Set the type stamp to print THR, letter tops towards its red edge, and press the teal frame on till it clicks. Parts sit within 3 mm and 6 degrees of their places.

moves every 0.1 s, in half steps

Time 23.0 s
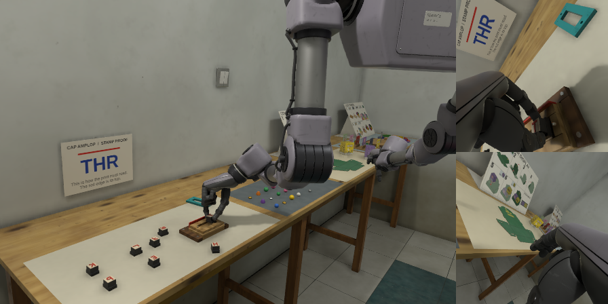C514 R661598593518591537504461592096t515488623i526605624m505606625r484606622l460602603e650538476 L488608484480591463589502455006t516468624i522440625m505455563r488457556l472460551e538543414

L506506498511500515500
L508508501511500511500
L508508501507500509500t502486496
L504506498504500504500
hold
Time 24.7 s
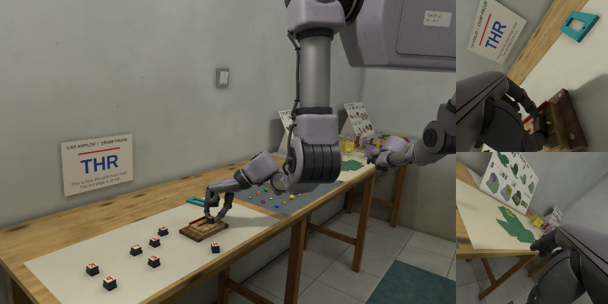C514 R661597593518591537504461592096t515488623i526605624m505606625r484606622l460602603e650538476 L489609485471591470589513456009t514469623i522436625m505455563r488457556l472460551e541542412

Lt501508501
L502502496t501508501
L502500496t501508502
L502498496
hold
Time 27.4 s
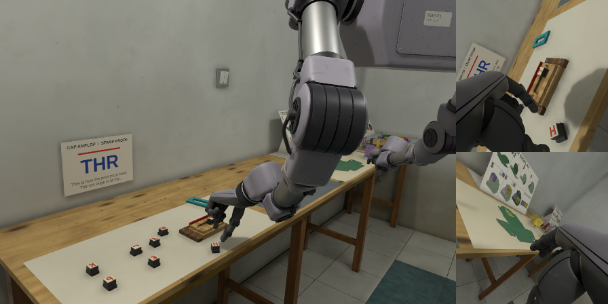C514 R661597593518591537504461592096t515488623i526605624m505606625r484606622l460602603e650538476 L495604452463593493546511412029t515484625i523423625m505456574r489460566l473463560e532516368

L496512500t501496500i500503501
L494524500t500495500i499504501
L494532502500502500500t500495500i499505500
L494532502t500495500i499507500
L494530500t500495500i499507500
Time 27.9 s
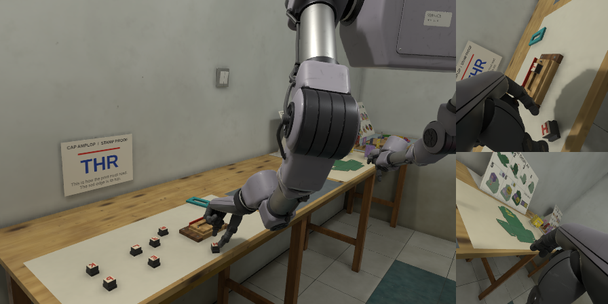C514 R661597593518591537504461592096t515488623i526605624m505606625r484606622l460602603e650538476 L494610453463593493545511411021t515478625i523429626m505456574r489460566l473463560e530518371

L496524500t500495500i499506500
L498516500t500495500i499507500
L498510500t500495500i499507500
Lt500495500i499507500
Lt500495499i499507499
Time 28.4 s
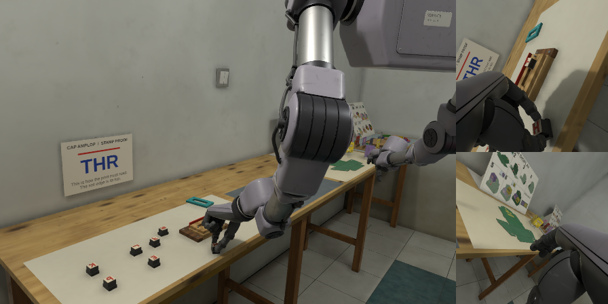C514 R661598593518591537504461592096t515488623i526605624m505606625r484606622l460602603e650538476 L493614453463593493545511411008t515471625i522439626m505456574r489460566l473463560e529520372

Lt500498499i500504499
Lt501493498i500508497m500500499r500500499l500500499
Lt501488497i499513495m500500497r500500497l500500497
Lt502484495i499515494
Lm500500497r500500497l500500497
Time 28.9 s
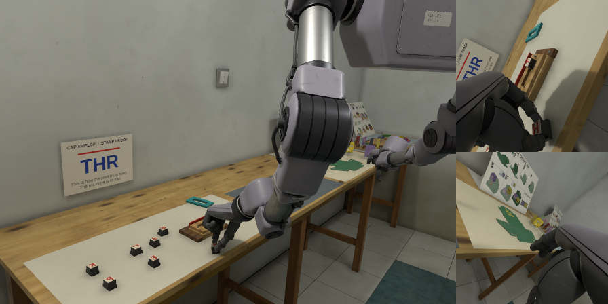C514 R661598593518591537504461592096t515488623i526605624m505606625r484606622l460602603e650538476 L493614453463593493545511411006t514470624i521442626m505456572r489460563l473463557e529520372

Lm500500497r500500497l500500498
L500498500m500500497l500500498
L500482500t504486496i499515494m500500497r500500497l500500498
L500462504
L495442516500492500500m500500497r500499497l500499498
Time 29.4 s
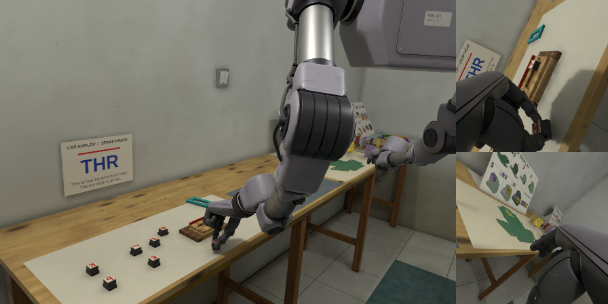C514 R661598593518591537504461592096t515488623i526605624m505606625r484606622l460602603e650538476 L493610453463593493545511411005t514470624i521442626m505456567r489460559l473463554e529519371

L490432527496482500500
L489446543494472498500m500500497r500499498l500499498
L486472555492464497500
L483488561490462497500
L483494561490462495500m500499498r500499499l500499499
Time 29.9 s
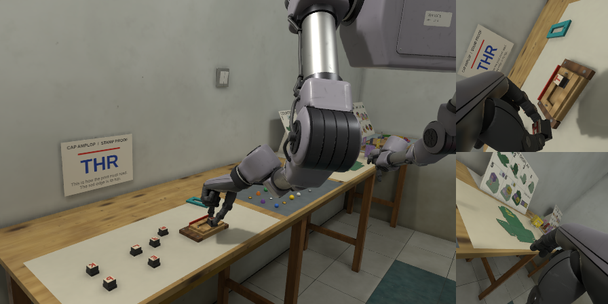C514 R661597593518591537504461592096t515488623i526605624m505606625r484606622l460602603e650538476 L490599463469593480566506425005t514470624i521442626m505456564r488458557l473461552e535527379

L483494561490460495500
L481496559490462495500
L481502559492464495500
L482510551494468496500
L489518535496476498500
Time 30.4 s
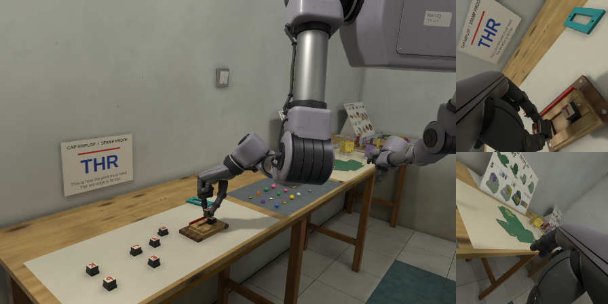C514 R661597593518591537504461592096t515488623i526605624m505606625r484606622l460602603e650538476 L486599477483592466587498450006t514470624i521442626m505455562r488457556l472460551e533540403

L495524518496488500500
L500518506
L500506502500498500500
hold
hold
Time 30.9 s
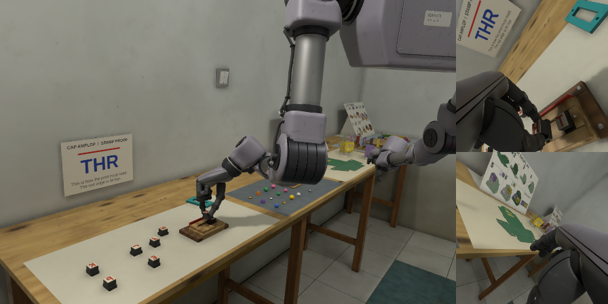C514 R661598593518591537504461592096t515488623i526605624m505606625r484606622l460602603e650538476 L485602480485592463589497455006t514470624i521442626m505455562r488457556l472460551e533541408

L498514500502496502500
L498526502504492504500
L500524504
L502514502502498502500
L500508500
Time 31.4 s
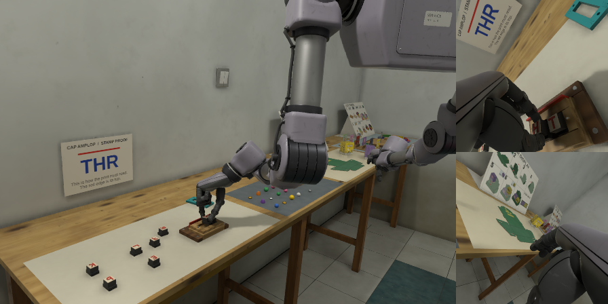C514 R661597593518591537504461592096t515488623i526605624m505606625r484606622l460602603e650538476 L485607480484592464591499459006t514470624i521442626m505455562r488457556l472460551e534542410

L500506500
L498504502
L498502502
L498502502504500504500
L500502500507500509500
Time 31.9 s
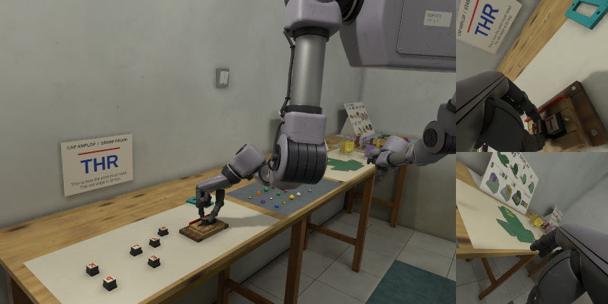C514 R661598593518591537504461592096t515488623i526605624m505606625r484606622l460602603e650538476 L484608481483592465591501459006t514470624i521442626m505455562r488457556l472460551e534542410

L504504498511500513500
L506504498511500513500
L508506501509500511500
L508506501507500509500
L506506498
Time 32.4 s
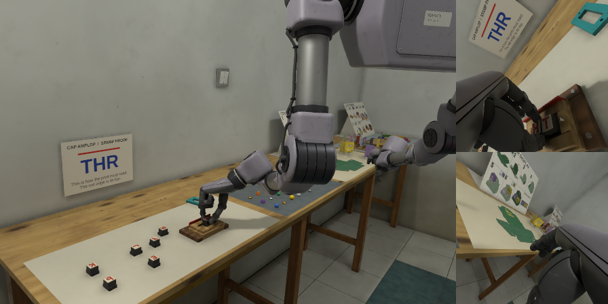C514 R661597593518591537504461592096t515488623i526605624m505606625r484606622l460602603e650538476 L486609481474593473591513460006t514470624i521442626m505455562r488457556l472460551e538542408

L500506496502500502500
hold
Lt505486496l500499500
hold
hold
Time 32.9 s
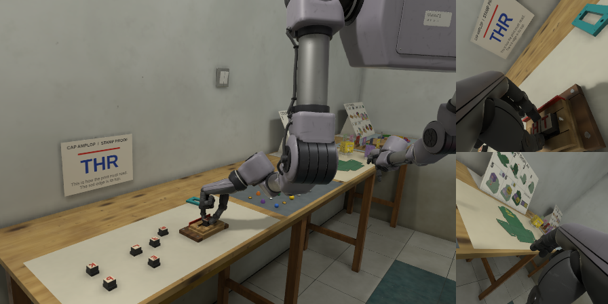C514 R661598593518591537504461592096t515488623i526605624m505606625r484606622l460602603e650538476 L486609481473593474590515460006t514469624i521442626m505455562r488457556l472460551e538541408

Lt502493498i499508497
Lt499500500i500501500l500501500
Lt500501500i500499500
hold
Lt501502500i500500499
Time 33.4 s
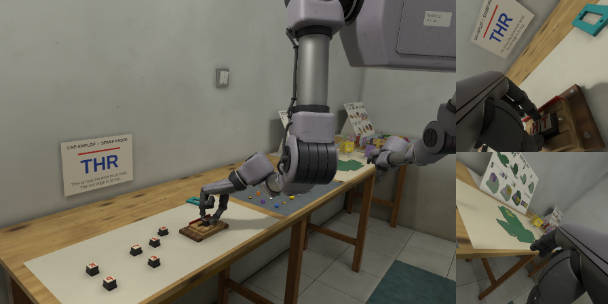C514 R661597593518591537504461592096t515488623i526605624m505606625r484606622l460602603e650538476 L486609481473593474590515460007t513470624i522439626m505455562r488457556l472460551e538541408

Li500500499
Lt501506500i501497499
Lt501507501i501496500
Lt500508501i500497500
Lt501508501i500499500
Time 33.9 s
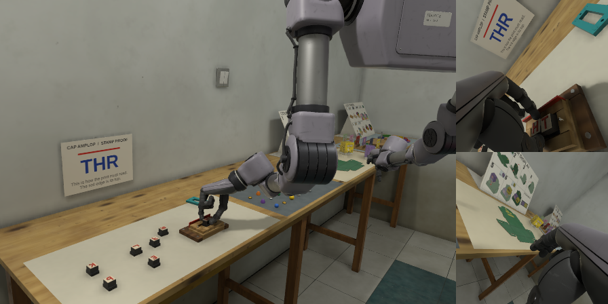C514 R661598593518591537504461592096t515488623i526605624m505606625r484606622l460602603e650538476 L485609481473593474590515460011t513472623i522436625m505455562r488457556l472460551e538541408

Lt501508501
Lt501508501
L502502498t502505502i500498500m500501511r500502510l501502508
L502500498t502502501i500499500m500501512l501502509
L502498498t502495500i500505499m500500508r500501507l500501506
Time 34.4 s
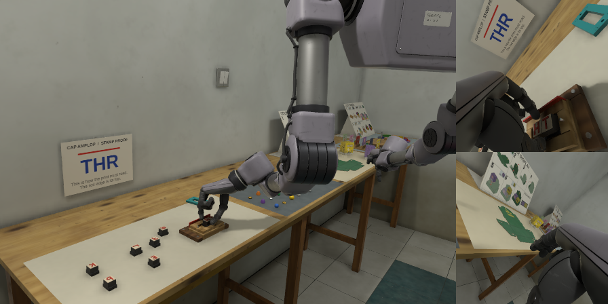C514 R661598593518591537504461592096t515488623i526605624m505606625r484606622l460602603e650538476 L485609481473593474590515460013t514474624i522435625m505457571r489460563l473463557e538541408

Lt502489498i499511497m500500499r500500498l500499499
Lt501488497i499512496r500500497l500500497
Lt500503501i501494501m500500502r500500502l500500501
Li501492502
Lt500507502i501489502r500500503l500500503
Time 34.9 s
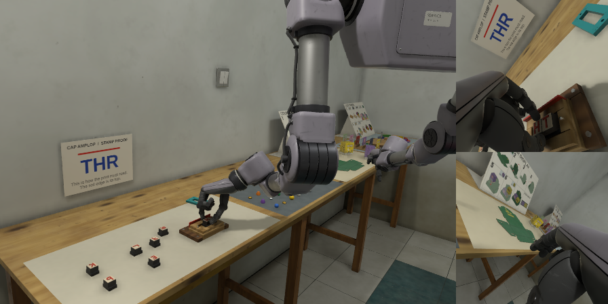C514 R661597593518591537504461592096t515488623i526605624m505606625r484606622l460602603e650538476 L486609480473593474590515460011t515472624i522436625m505457573r489460565l473462558e538541408

Li500495501
L500498500i500498500
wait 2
Lt500500499
hold
L500496500i500499500
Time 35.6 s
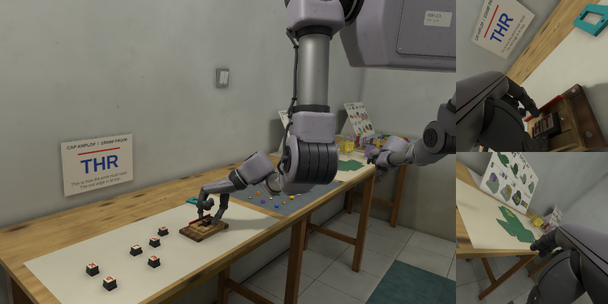C514 R661598593518591537504461592096t515488623i526605624m505606625r484606622l460602603e650538476 L486608480473593474590515460017t515476624i522432626m505456574r489460566l473462560e538541407

L498476500t500504500i500495500
L496456500502504498500t501507500i501492500
L486452497504516494500
L478460494505524490500t500504500
L478472498500522480500
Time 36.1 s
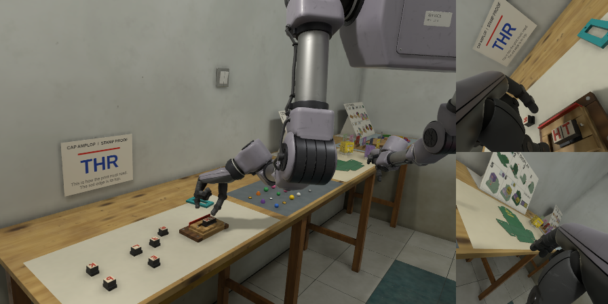C514 R661598593518591537504461592096t515488623i526605624m505606625r484606622l460602603e650538477 L483599480475594479587512452027t515482624i523424626m505456574r489460566l473462560e534539400

L482482503492516471500
L486486505487514467500t500501500
L484488503485516467500
L480490500487518467500
L476492500490522469500
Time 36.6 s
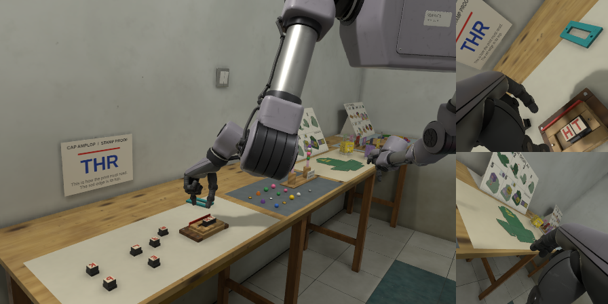C514 R661598593518591537504461592096t515488623i526605624m505606625r484606622l460602603e650538476 L480596480498596471578484439029t515484624i523423626m505456574r489460566l473462560e513535399

L472492502492526471500
L470496500494528473500
L468498500496530474500
L468498500498532476500
L466498501498532478500
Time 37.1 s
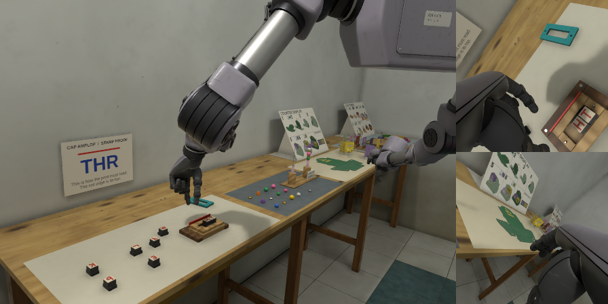C514 R661598593518591537504461592096t515488623i526605624m505606625r484606622l460602603e650538476 L472595480511593464553464423029t515484624i523423626m505456574r489460566l473462560e486520399

L466500501500532480500
L464502499500532480500
L462502499502534480500
L462502501502534480500
L464502501503534482500
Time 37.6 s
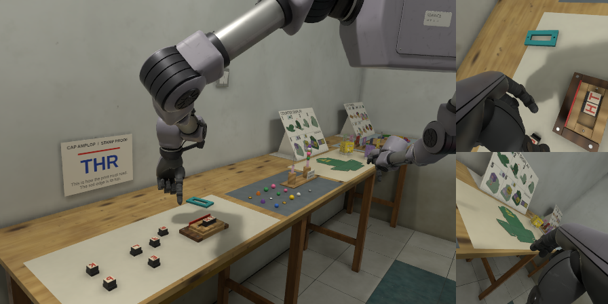C514 R661598593518591537504461592096t515488623i526605624m505606625r484606622l460602603e650538476 L463595480516590459520457412029t515484624i523423626m505456574r489460566l473462560e470505405

L464502499503534482500
L464504497505534482500
L464504499509534483500
L468506500511532483500
L472508498516530481500
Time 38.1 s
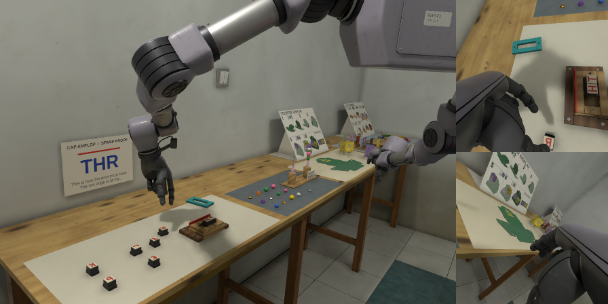C514 R661598593518591537504461592096t515488623i526605624m505606625r484606622l460602603e650538476 L454596480518590460486462409029t515484624i523423626m505456574r489460566l473462560e465501412

L476510496521526482500
L480510494527520482500
L483510493531516482500
L487510493531514482500
L486512495525514482500
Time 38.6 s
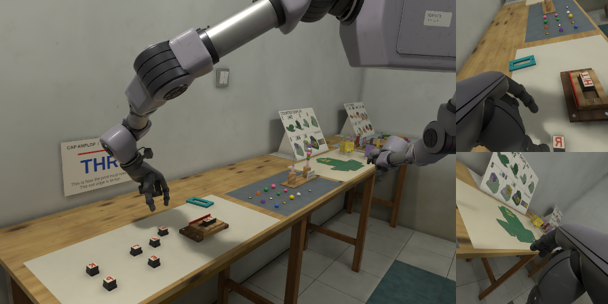C514 R661598593518591537504461592096t515488623i526605624m505606625r484606622l460602603e650538476 L449599479527594478465489407029t515484624i523423626m505456574r489460566l473462560e465503417

L484514499513520485500
L488518499499524488500
L498522496495520492500
L507524492494512496500
L505516490496506500500
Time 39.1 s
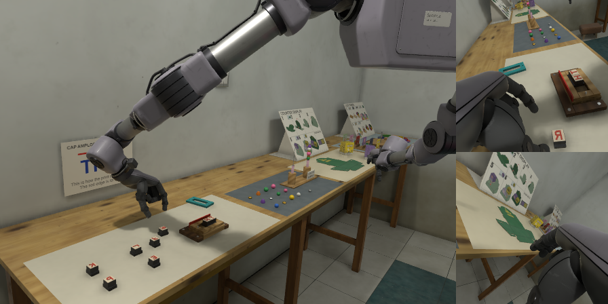C514 R661597593518591537504461592096t515488623i526605624m505606625r484606622l460602603e650538476 L448604478533592477450497413029t515484624i523423626m505456574r489460566l473462560e470513432

hold
hold
hold
L506512496t500498500i500502500
L513524491t500495500i500505500
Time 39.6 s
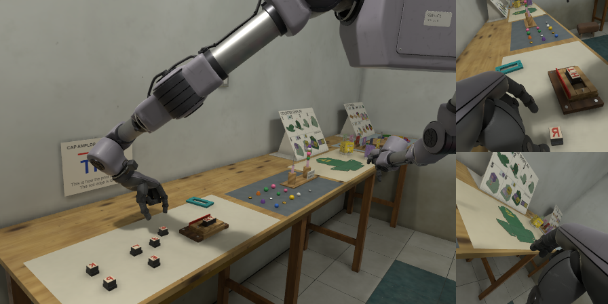C514 R661598593518591537504461592096t515488623i526605624m505606625r484606622l460602603e650538476 L448605477532592476449496414028t515483624i523424626m505456574r489460566l473462560e471514432

L519532487
L519534487t500496500i500505500
L517532489t500496500i500505500
L513524491i500505500
L509516493t500496500i500505500
